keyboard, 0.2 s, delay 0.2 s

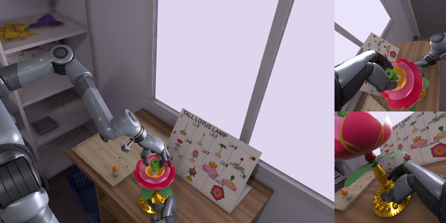R 1 991 703, -60 41 68, 68 -19 71, 48, tips 22 17 124, 26 77 124, 6 86 125, -13 41 61. L -12 792 716, -1 100 1, -100 -1 -7, 36, tips 16 -21 124, 26 -73 125, 6 -74 125, -13 -40 62. Base. Camera 1034, 3 60 80, 100 -5 0

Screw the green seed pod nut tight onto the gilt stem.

R> x15 L> r1 q23 ring 0 0 2
